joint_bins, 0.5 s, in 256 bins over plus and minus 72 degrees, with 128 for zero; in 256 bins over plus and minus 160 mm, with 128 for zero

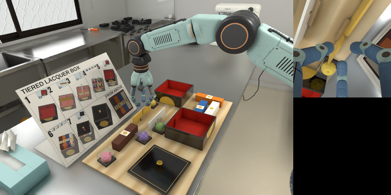R joints 12 46 53 2 71 -2, 619 -140 84, 0 -1 -100, 98 -19 0, 30, tips 0 -23 147, 19 12 147, -20 11 147. Torso joints 193. Base. Camera 317 577 553, 32 -80 -50, -94 -35 -4

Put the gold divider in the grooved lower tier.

128 129 127 128 128 129 53 128 128 128 128 128 128 128 128 128 128 128 128 128
